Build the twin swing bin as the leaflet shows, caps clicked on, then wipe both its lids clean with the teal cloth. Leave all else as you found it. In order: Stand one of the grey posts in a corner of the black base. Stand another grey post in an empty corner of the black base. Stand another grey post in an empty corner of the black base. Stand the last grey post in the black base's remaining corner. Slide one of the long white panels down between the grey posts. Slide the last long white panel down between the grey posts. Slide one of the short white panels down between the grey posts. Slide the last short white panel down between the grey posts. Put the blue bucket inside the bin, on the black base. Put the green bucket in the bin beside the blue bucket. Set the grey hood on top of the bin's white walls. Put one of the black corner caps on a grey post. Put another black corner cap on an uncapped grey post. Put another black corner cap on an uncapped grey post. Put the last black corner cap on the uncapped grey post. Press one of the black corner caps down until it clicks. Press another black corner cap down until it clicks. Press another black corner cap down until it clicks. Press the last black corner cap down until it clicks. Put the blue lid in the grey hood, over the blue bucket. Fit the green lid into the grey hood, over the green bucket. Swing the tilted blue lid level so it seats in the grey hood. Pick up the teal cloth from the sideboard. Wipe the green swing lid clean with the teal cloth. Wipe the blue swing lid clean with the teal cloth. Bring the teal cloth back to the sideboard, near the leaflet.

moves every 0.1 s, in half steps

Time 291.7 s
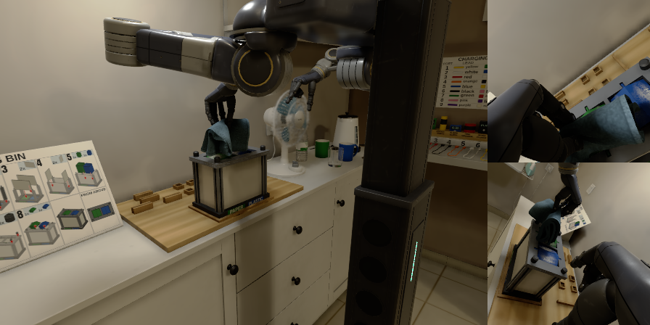C515 R553520536472595486415469457063t515493625i515600625m506544574r490540566l479539560e643512517 L485533485500600500570500429007t515470625i521448626m504448626r487452623l472451610e439476420

L506570500e499534518
L500558494e499532508
L500544496e498522504
L502532498
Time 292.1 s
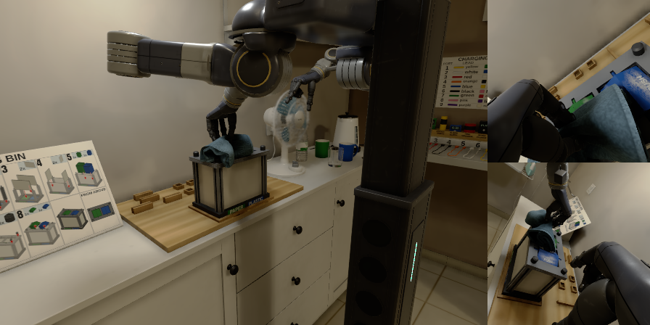C515 R552520535472595486415469457063t515493625i515600625m506544574r490540566l479539560e643512517 L485545485500600500570500429007t515470625i521448626m504448626r487452623l472451610e439482423

L502526498
L500522496
L500520496
L500514496
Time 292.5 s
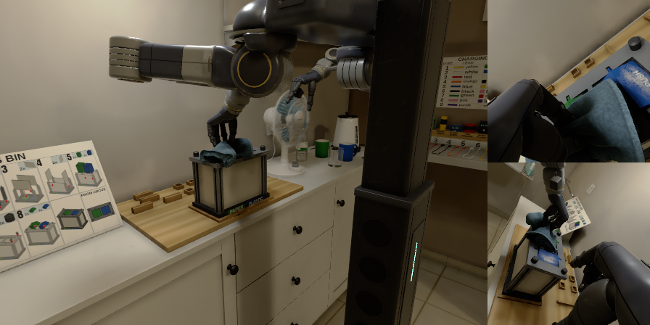C515 R553520535472595486415469457063t515493625i515600625m506544574r490540566l479539560e643513517 L485548485500600500570500429007t515470625i521448626m504449626r487452622l472451610e439485424

hold
hold
hold
L488508507
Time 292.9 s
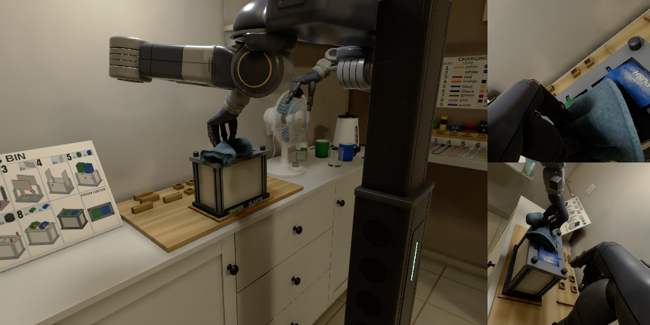C515 R553520535472595486415469457063t515493625i515600625m506544574r490540566l479539560e643513517 L485548485500600500570500429007t515470625i521448626m504449626r487452622l472451610e439485424

L475506518
L464506528e499498492
L460508535e495498490
L462508531e497500492
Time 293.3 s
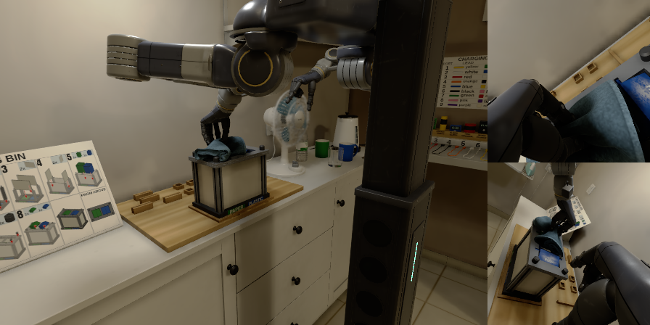C515 R553520535472595486415469457063t515493625i515600625m506544574r490540566l479539560e643512517 L478548493501600500570500429007t515470625i521448626m504449626r487452622l472451610e438484422

L471506522
L492506501
L513508479
L528508464
